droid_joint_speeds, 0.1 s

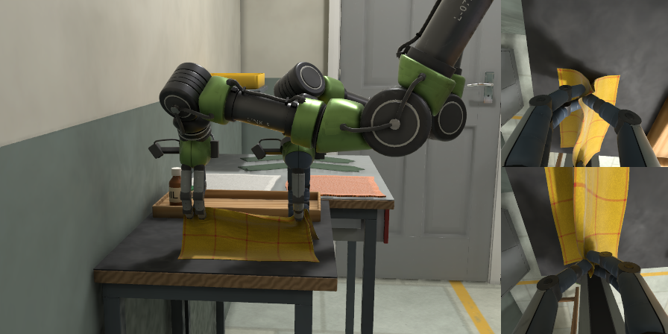R joints -36 4 104 33 -86 126, 400 83 875, -1 -1 -100, 7 -100 1, 0, tips 0 2 144, 12 12 148, -12 18 145. L joints -7 20 83 39 -93 106, 589 92 875, 1 1 -100, 7 -100 -1, 0, tips 0 6 142, 12 -7 145, -12 -8 145. Torso joints 658. Base. Camera 316 1102 1154, 16 -97 -19, -99 -17 -1

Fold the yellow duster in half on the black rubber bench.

[-0.21, 0.29, 0.04, -0.07, -0.17, 0.38, 1.00, 0.000, 0.000, 0.000, 0.000, 0.000, 0.000, 0.000, 0.000, 0.000, 0.22, 0.10, 0.31, 0.13, -0.48, 0.10, 1.00, 0.000, 0.000, 0.000, 0.000, 0.000, 0.000, 0.000, 0.000, 0.000, 0.000, 0.000, 0.000, 0.00]
